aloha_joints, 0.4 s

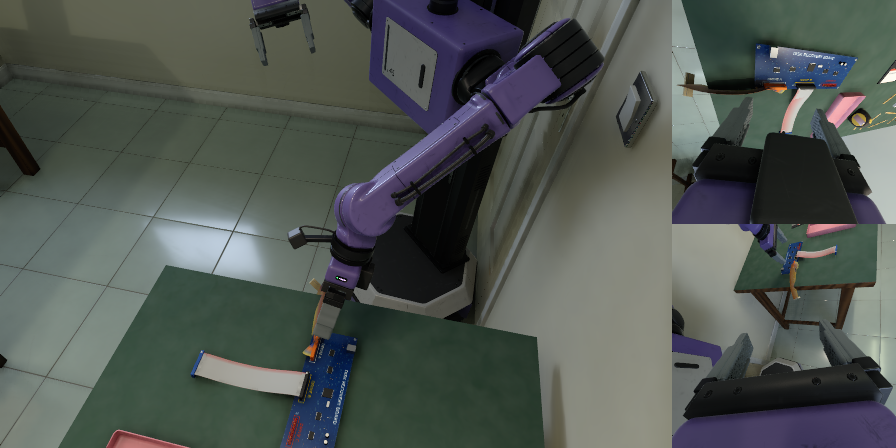R joints 140 63 67 125 127 55 -27, 403 -60 325, 16 78 -60, 92 -35 -21, 94. L joints 154 38 1 101 108 41 -29, 566 427 118, 38 14 -91, 59 72 36, 85. Torso joints 673. Camera 752 795 805, -32 -59 -74, -88 48 0
[2.680, 0.655, 0.009, 1.766, 1.881, 0.719, -0.512, 0.90, 2.451, 1.108, 1.163, 2.187, 2.215, 0.959, -0.463, 1.00, 0.673]

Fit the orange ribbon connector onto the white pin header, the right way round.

done
